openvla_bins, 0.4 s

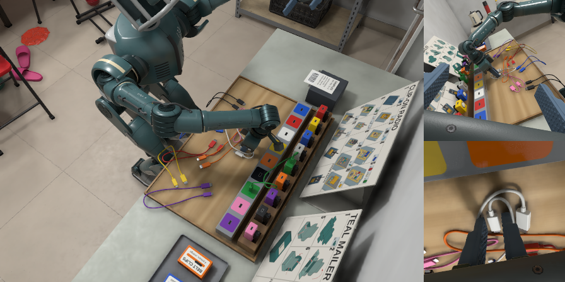R 118 17 1253, -25 42 87, -46 74 -49, 20. L 299 -454 1228, -58 77 -27, -56 -13 82, 110. Base. Camera 1081, 0 -55 -84

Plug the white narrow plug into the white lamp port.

128 128 128 128 128 128 46 128 128 128 128 128 128 255 128 128 128
